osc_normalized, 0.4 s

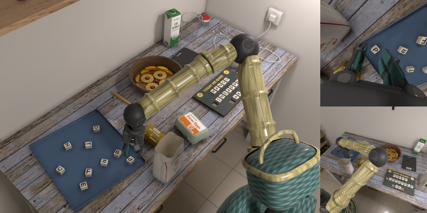R 607 -113 101, 5 3 -100, 90 43 6, 40. Base. Camera 147 506 1217, 33 -59 -74, -85 -52 4

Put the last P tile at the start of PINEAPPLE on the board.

[-0.004, -0.005, -0.033, -0.010, 0.023, 0.452, 0.29, 0.000, 0.000, 0.000]
